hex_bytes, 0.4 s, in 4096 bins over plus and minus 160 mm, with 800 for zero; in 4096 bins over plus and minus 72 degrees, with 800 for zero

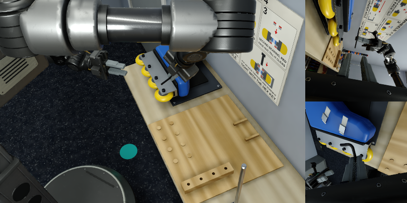R -21 712 748, -34 87 36, 58 50 -64, 5. L -205 720 815, 92 0 -40, 0 -100 0, 24. Camera 1605, -10 74 66, 99 13 0

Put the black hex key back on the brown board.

919BB55D98029FDB76FF08B77E73A2800800800C84
